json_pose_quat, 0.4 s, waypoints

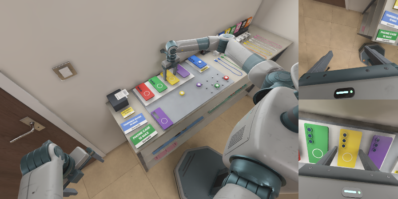R 641 -330 50, 0 0 -100, -34 -94 0, 87. L 541 481 253, 0 0 -100, 0 -100 0, 128. Base. Camera 270 375 866, 38 -43 -82, -81 -59 -6
{"right": {"position": [0.641, -0.330, 0.050], "rotation": [0.001, 0.985, -0.173, -0.001], "gripper": 0.087}, "left": {"position": [0.541, 0.481, 0.253], "rotation": [0.001, 1.000, 0.000, -0.001], "gripper": 0.128}, "base": [0.000, 0.000, 0.000]}

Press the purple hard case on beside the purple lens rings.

{"right": {"position": [0.619, -0.279, 0.068], "rotation": [0.001, 0.985, -0.172, -0.002]}}
